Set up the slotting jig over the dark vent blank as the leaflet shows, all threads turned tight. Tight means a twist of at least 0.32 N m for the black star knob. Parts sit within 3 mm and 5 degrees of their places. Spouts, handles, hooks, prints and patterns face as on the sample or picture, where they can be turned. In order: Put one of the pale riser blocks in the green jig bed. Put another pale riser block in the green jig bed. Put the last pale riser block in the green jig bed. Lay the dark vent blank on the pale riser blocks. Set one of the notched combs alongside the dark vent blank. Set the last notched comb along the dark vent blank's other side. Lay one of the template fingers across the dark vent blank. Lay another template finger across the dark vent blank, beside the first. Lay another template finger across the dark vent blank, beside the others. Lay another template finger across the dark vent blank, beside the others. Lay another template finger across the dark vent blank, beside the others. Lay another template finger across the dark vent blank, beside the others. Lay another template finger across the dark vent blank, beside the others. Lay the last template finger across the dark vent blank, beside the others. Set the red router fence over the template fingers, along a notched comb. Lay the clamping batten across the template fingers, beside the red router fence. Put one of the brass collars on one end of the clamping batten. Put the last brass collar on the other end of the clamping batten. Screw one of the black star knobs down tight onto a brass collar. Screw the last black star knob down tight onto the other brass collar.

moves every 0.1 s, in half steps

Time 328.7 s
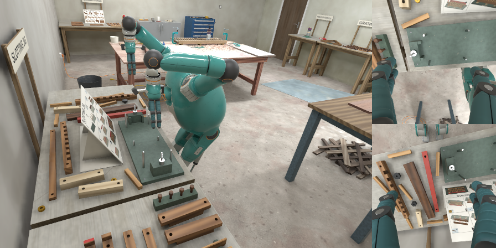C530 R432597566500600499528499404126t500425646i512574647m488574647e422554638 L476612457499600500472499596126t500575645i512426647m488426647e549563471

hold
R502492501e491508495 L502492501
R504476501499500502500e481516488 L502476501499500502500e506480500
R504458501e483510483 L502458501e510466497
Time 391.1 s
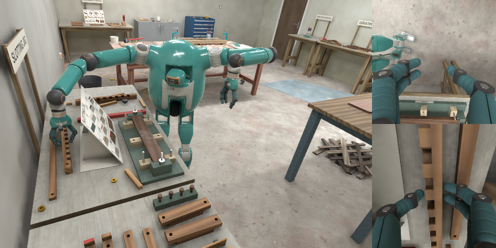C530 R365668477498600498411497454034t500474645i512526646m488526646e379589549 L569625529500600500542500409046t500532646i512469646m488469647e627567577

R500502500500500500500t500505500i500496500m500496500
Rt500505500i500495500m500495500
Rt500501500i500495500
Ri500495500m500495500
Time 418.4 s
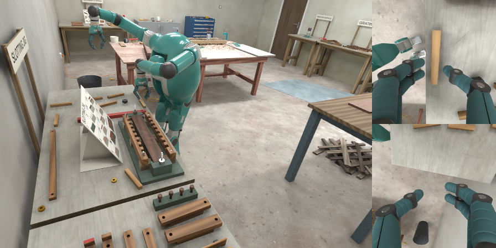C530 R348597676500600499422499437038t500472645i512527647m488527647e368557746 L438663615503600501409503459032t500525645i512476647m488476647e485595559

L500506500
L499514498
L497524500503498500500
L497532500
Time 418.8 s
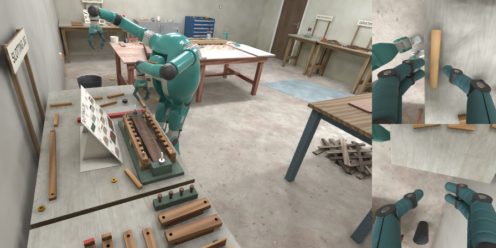C530 R348597676500600499422499437038t500472645i512527647m488527647e368557746 L437667615503600502409504459032t500525645i512476647m488476647e486597559

L500532500
L500528500t500496500i500504500m500505500
L500520500t500495500i500505500
L500512500t500495500i500505500m500505500
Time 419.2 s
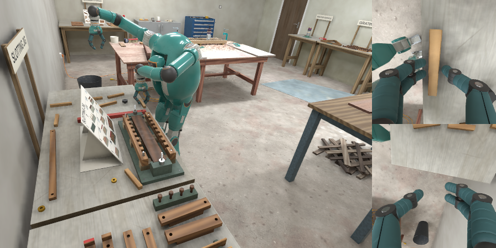C530 R348597676500600499422499437038t500472645i512527647m488527647e368557746 L437673615503600502409503459025t500521645i512479647m488480647e486601559

Lt500495500i500505500m500505500
Lt500495500i500505500m500505500
Lt500495500i500505500m500505500
Lt500495500i500505500m500506500
Lt500499499i500501499m500501499
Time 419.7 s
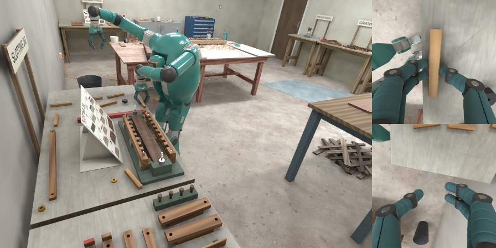C530 R348597676500600499422499437038t500472645i512527647m488527647e368557746 L437673615503600502409503459016t500517646i512484647m488484647e486601559

Lt500493497i500505498m500505498
Lt500487494i500509496m500510496
L502490496500504500500t500483493i500512495m500513495
L506476491500508500500t500485493
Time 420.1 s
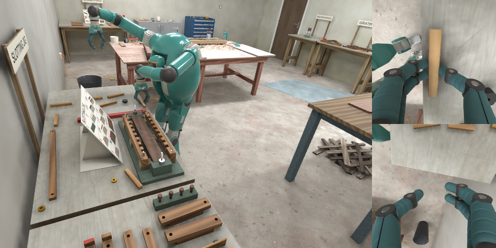C530 R348597676500600499422499437038t500472645i512527647m488527647e368557746 L437672615503600502409504460014t500515645i512484646m488485647e486601559

L510460480500516500500i500512496
L513450468500524500500
L520446457500532500500
L524446449500534500500
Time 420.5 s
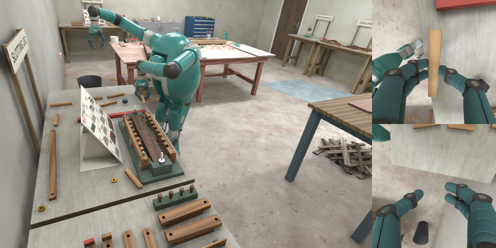C530 R348597676500600499422499437038t500472645i512527647m488527647e368557746 L440662608503600502403503476013t500515645i512485646m488485647e492593555

L525446444500536500500
L526446438499536498500
L525448434499536498500
L526450428500536500500
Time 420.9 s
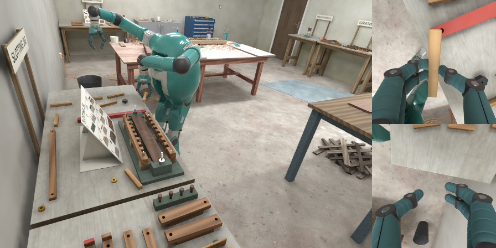C530 R348597676500600499422499437038t500472645i512527647m488527647e368557746 L446650595503600500400503502013t500515645i512485646m488485647e505583551

L525452424500536500500
L524454419500536500500
L521460414499536498500
L517466412499536498500
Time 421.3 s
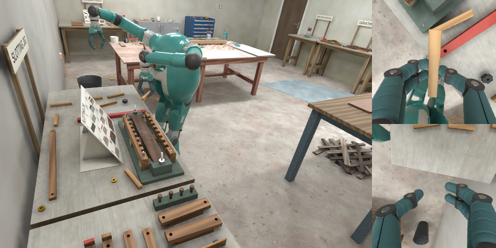C530 R348597676500600499422499437038t500472645i512527647m488527647e368557746 L451642580503600500403502525013t500515645i512485646m488485647e519577550

L514474412500538500500e541480502
L511480412500538500500e532484503
L506488411499538498500
L502494413497536500500
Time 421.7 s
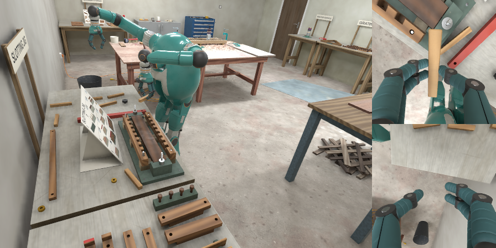C530 R348596676500600498422499437038t500472645i512527647m488527647e368557746 L453636558503600499416503554013t500515645i512485646m488485647e527574551

L499508418500536500500
L493512420500538500500
L488520424500538500500
L487526430498536501500
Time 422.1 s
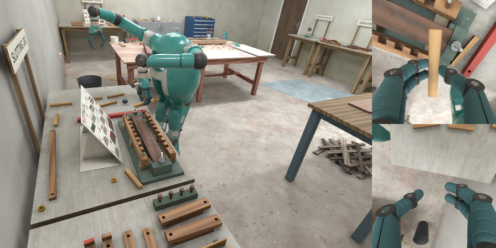C530 R348597676500600499422499437038t500472645i512527647m488527647e368557746 L452639541502600499433503575013t500515645i512485646m488485647e525576550

L486532435498536501500
L484534442497534500500
L485534454497528500500
L488530467498520501500
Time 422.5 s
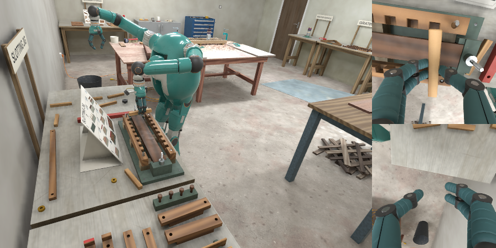C530 R348597676500600499422499437038t500472645i512527647m488527647e368557746 L449646528502600497453503588013t500515645i512485646m488485647e520581550

L491520482500512500500
L497512492500506500500
hold
L500502500498502501500
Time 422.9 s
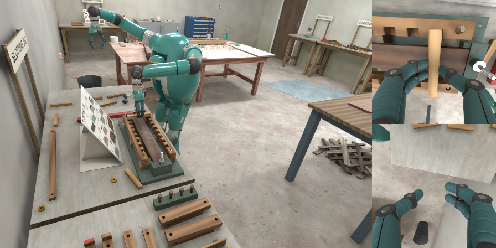C530 R348597676500600499422499437038t500472645i512527647m488527647e368557746 L448649526501600497459503591013t500515645i512485646m488485647e519583550

hold
hold
L500502500
L500504500
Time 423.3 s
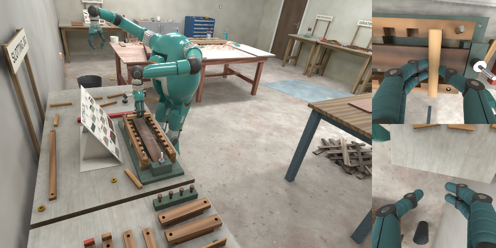C530 R348597676500600499422499437038t500472645i512527647m488527647e368557746 L448649526501600497459504591013t500515645i512485646m488485647e519583550

L498506501
L497508502
L498512501
L500514500
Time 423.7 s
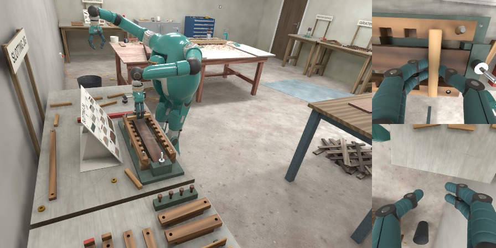C530 R348597676500600499422499437038t500472645i512527647m488527647e368557746 L448651526501600497459504591013t500515645i512485646m488485647e518584550

L500518500
L501522502
L501520502500500497500
L498512501
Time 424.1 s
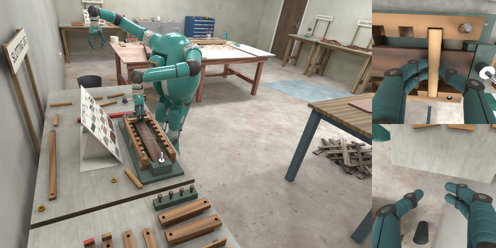C530 R348597676500600499422499437038t500472645i512527647m488527647e368557746 L448655526502600497459504591013t500515645i512484646m488485647e518586550

L497504500t500487495i500513495m500514495
L500502500
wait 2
Lt500489496i500509496m500510496
L500502500t500496499i500503499m500503499
Lt500501500i500499500m500499500
L502500499t500502500i500498500m500498500
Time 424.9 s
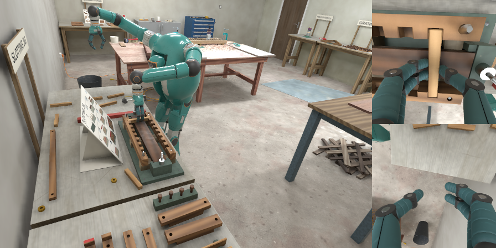C530 R348597676500600499422499437038t500472645i512527647m488527647e368557746 L448656526502600497459504591014t500516645i512484646m488484647e517586550

L502496499t500503500i500497500m500497500
L500486500t500500499i500501500m500501500
L494462505500498500500t500504500i500496500m500495500
L484442512t500505500i500495500m500495500
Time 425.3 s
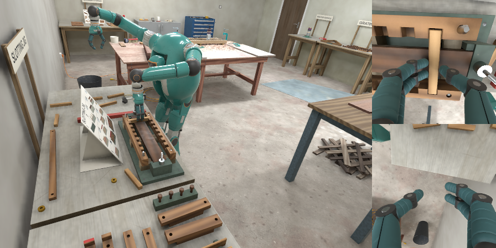C530 R348597676500600499422499437038t500472645i512527647m488527647e368557746 L447652526502600497459504591019t500518645i512482647m488482647e518584550

L469432528500496500500
L455432546500494500500
L444444565500492500500t500502500e459472506
L437462580500492500500e450478507
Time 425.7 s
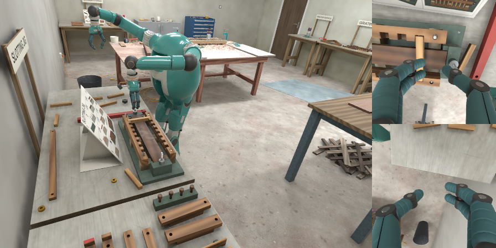C530 R348597676500600499422499437038t500472645i512527647m488527647e368557746 L438638536502600497455504589029t500523645i512477647m488478647e511578551

L438482587500492500500
L438496591501492502500
L440506593501492502500
L444512595500492500500
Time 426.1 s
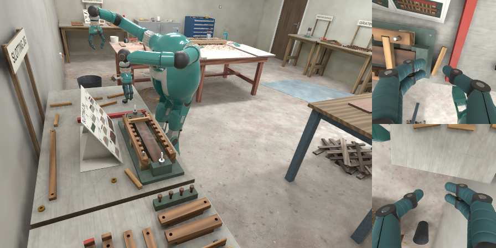C530 R348597676500600499422499437038t500472645i512527647m488527647e368557746 L425636555502600497450503586030t500524645i512477647m488477647e499578553

L446518595500494500500
L448522597501494502500
L449528596501494502500
L452530596500494500500
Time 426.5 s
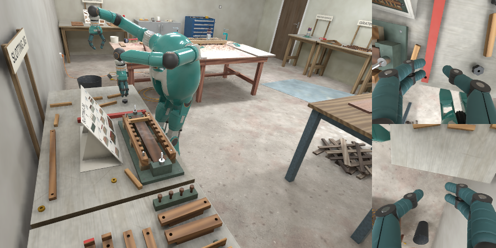C530 R348597676500600499422499437038t500472645i512527647m488527647e368557746 L414641576502600497446503584030t500524645i512477647m488477647e485581558

L452530596500492500500
L452528596501492502500
L453530598501494502500
L455532596500494500500
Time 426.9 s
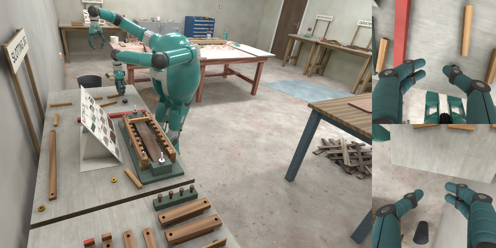C530 R348597676500600499422499437038t500472645i512527647m488527647e368557746 L404647597502600498441503581030t500524645i512477647m488477647e471585567

L453532598500492500500
L455532596501492502500
L455532596501494502500
L456532595500494500500
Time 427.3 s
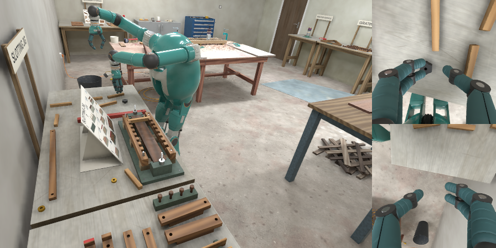C530 R348597676500600499422499437038t500472645i512527647m488527647e368557746 L395654616502600498437503578030t500524645i512477647m488477647e457590581

L457530592500492500500
L461530584501492502500
L469526568
L478520551501498502500
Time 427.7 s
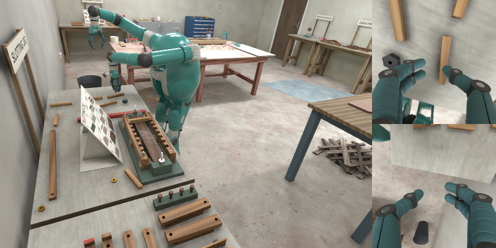C530 R348597676500600499422499437038t500472645i512527647m488527647e368557746 L386661637503600498433503574030t500524645i512477647m488477647e447593598

L486512531500498500500
L494508515
L498504504
hold
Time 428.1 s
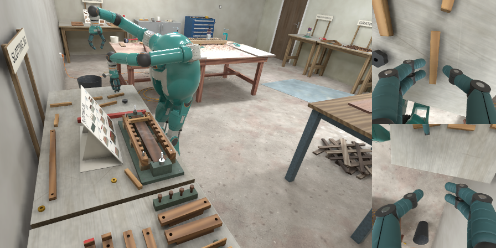C530 R348597676500600499422499437038t500472645i512527647m488527647e368557746 L384663641503600498433503574030t500524645i512477647m488477647e445595603

L500500500
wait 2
L500506500
L502516499500500503500
L503528500
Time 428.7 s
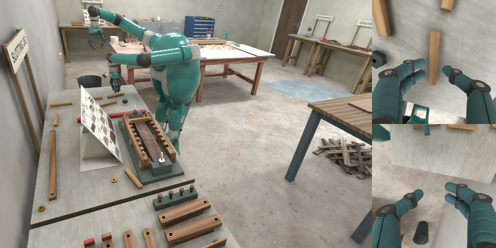C530 R348597676500600499422499437038t500472645i512527647m488527647e368557746 L384665641502600498433503574030t500524645i512477647m488477647e445595602

L503534500
L501532502
L500528500t500497500i500504500m500505500
L500520500t500496500i500505500
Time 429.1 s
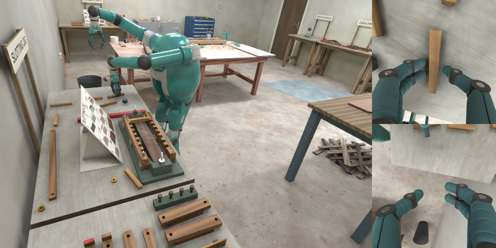C530 R348597676500600499422499437038t500472645i512527647m488527647e368557746 L384671641502600498433503574030t500524645i512477647m488477647e446599603

L500510500i500505500m500505500
L500504500t500496500i500505500m500506500
Lt500496500i500505500m500505500
Lt500496501i500505500m500506500
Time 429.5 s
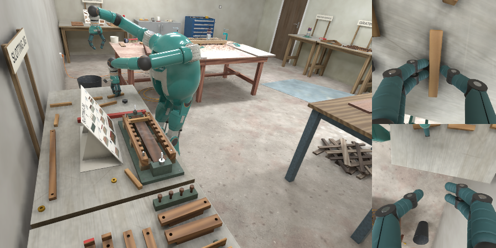C530 R348597676500600499422499437038t500472645i512527647m488527647e368557746 L384673641502600498432502574018t500519645i512483647m488484647e446600603

Lt500496501i500505500m500506500
Lt500498499i500502499m500503499
Lt500492496i500506497m500507497
L502500499t500486493i500511495m500511494
L506492491t500484492i500512495m500512494
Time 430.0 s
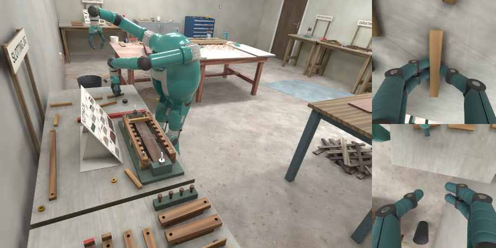C530 R348597676500600499422499437038t500472645i512527647m488527647e368557746 L384673641502600498433502574014t500517645i512486646m488487647e446600603

L510480477t500484493m500512495
L522468453500502500500
L534462432500504500500t500485494
L542458416500506500500
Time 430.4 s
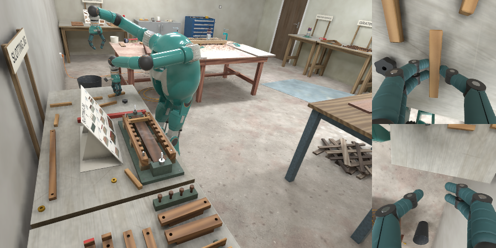C530 R348597676500600498422499437038t500472645i512527647m488527647e368557746 L388668634501600498433502575013t500517645i512486646m488487646e450596592

L547458410500508500500
L549458408500508497500
L550458410500506497500
L550456410500506500500
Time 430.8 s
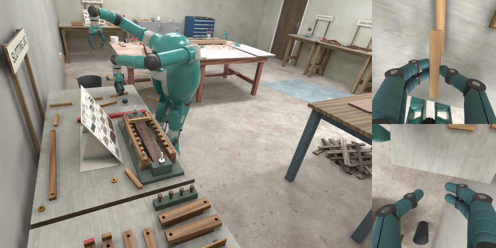C530 R348597676500600499422499437038t500472645i512527647m488527647e368557746 L399657612501600498438502578013t500517645i512486646m488487646e462590575

L551458412500508500500
L551456412499508498500
L551456412499508498500
L551458412502508499500
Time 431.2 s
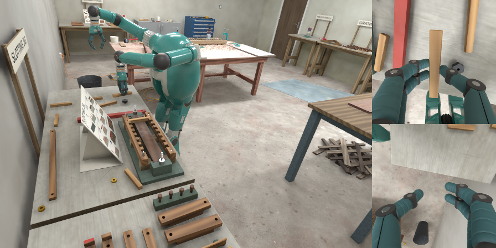C530 R348597676500600499422499437038t500472645i512527647m488527647e368557746 L409649595501600497442502581013t500517645i512486646m488487646e478584562

L552460409502508499500
L552460409499508498500
L554464409499508498500
L554468409500508500500
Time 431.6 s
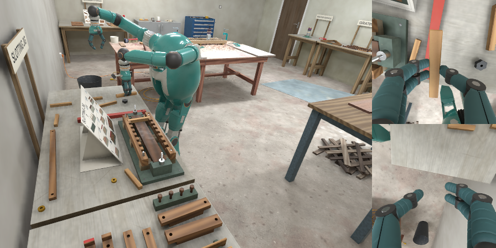C530 R348597676500600499422499437038t500472645i512527647m488527647e368557746 L422639573501600498448502585013t500517645i512486646m488487646e494579555

L555472406500508500500
L555480406500508500500
L554486405499508498500
L555496404499508498500
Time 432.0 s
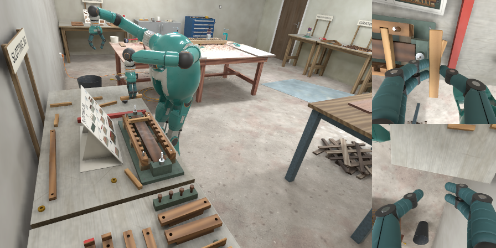C530 R348597676500600499422499437038t500472645i512527647m488527647e368557746 L432635555500600498452502588013t500517645i512486646m488487646e508576551

L555506404500506500500
L554518405500506500500
L549528406499506498500e533504498
L544536412499506498500
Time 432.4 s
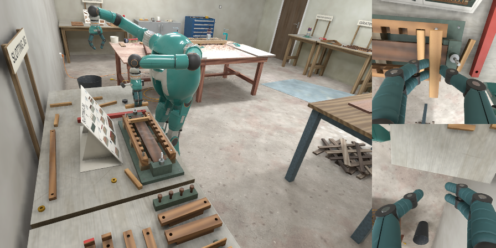C530 R348597676500600499422499437038t500472645i512527647m488527647e368557746 L444637534500600498457502590013t500517645i512486646m488487646e518577550

L541542422
L532540439498504501500
L522536456
L511524474
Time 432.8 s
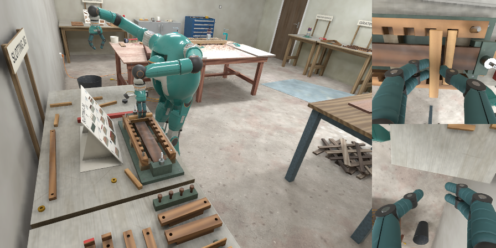C530 R348597676500600499422499437038t500472645i512527647m488527647e368557746 L452647518500600498460502592013t500517645i512486646m488487646e520581550

L504514489
hold
L500502500
hold
hold
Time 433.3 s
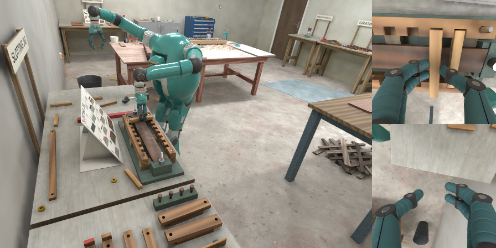C530 R348597676500600499422499437038t500472645i512527647m488527647e368557746 L452648516500600497460503592013t500517645i512486646m488487646e520582550

L500502500
L497506500
L497510500
L497512500
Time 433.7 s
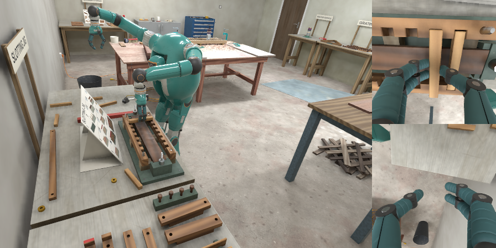C530 R348597676500600499422499437038t500472645i512527647m488527647e368557746 L452650516500600497460503592013t500517645i512486646m488487646e520583550

L500512500
L500514500
L500518500
L500522500501502502500
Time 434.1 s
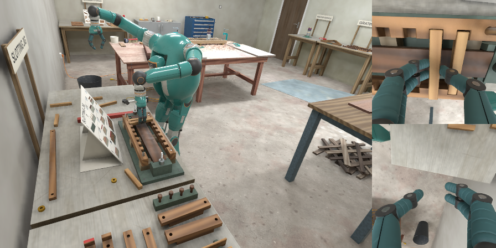C530 R348597676500600499422499437038t500472645i512527647m488527647e368557746 L452653516500600497460503592013t500517645i512486646m488486646e519584550

L500520500
L498512501
hold
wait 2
L500502500t500492497i500506498m500506498
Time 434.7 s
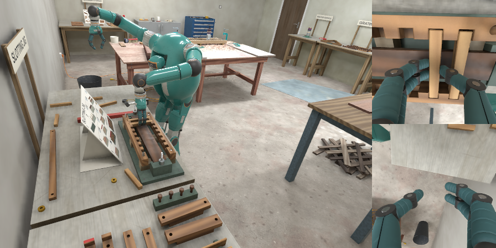C530 R348597676500600499422499437038t500472645i512527647m488527647e368557746 L452656516500600497460502592013t500517645i512486646m488486646e519586550

L500504500t500501500i500501500m500501500
Lt500502500i500498500m500498500
L500502500t500503500i500497500m500497500
L500496500t500503500i500496500m500496500
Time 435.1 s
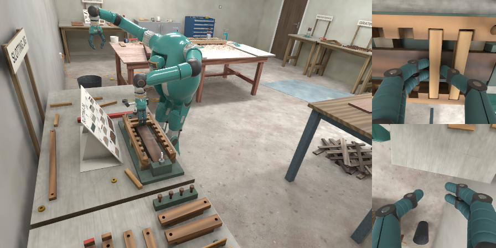C530 R348597676500600499422499437038t500472645i512527647m488527647e368557746 L452656516500600498461502592017t500519645i512484646m488485647e519586550

L498484501t500499500i500500499m500500499
L488468511500498500500t500504500i500495500m500494500
L475458524t500503500i500495500
L456454541500498500500
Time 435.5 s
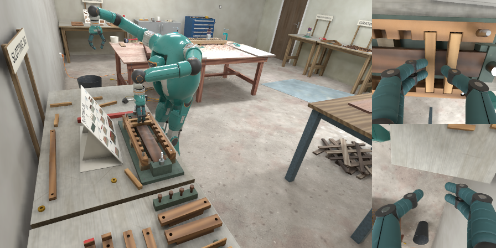C530 R348597676500600499422499437038t500472645i512527647m488527647e368557746 L449650519500600498460502592025t500522645i512480646m488480646e518583550

L439456558500496500500m500497500
L427464570499492498500
L424472575499490498500
L422482576500490500500
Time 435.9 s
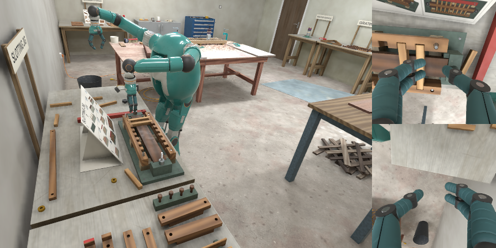C530 R348597676500600499422499437038t500472645i512527647m488527647e368557746 L435642533500600497455503589029t500523645i512477646m488477646e508581551

L422490579500488500500
L423502580500486500500t500501500
L424510582502486499500e426502525
L426518581502486499500
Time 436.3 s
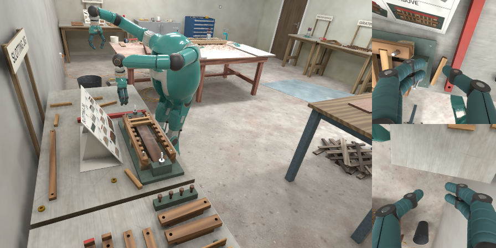C530 R348597676500600499422499437038t500472645i512527647m488527647e368557746 L418642550501600498447503585029t500524645i512477646m488477646e493581555

L428522581500486500500
L432532583500488500500
L434532585501490502500
L436534585501490502500
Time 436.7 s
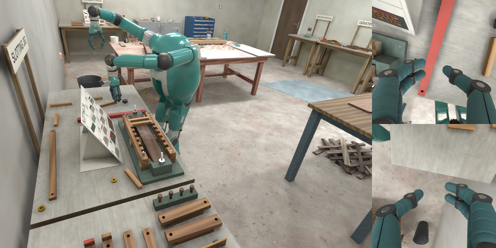C530 R348597676500600499422499437038t500472645i512527647m488527647e368557746 L403648568502600498439503579030t500524645i512477646m488477646e477584563

L438534587500490500500
L439536586500492500500
L441536584498494501500
L444536582498494501500
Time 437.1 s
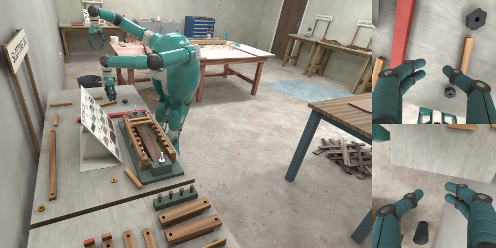C530 R348597676500600499422499437038t500472645i512527647m488527647e368557746 L390656587502600498434503575030t500524645i512477646m488477646e462589575

L449532578
L460528563501498502500
L470522547
L483514528500498500500
